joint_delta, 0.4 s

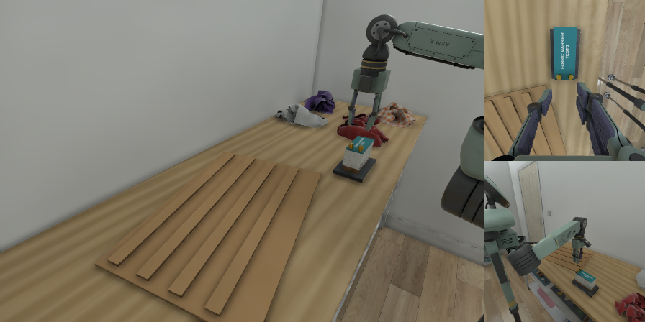R joints 102 109 -71 110 -65 101 98, 538 -288 200, 0 0 -100, -100 -8 0, 43. Torso joints 618. Base. Camera 296 501 479, 59 -64 -49, -73 -68 0

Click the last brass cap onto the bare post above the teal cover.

R516517545503536534510536 T501
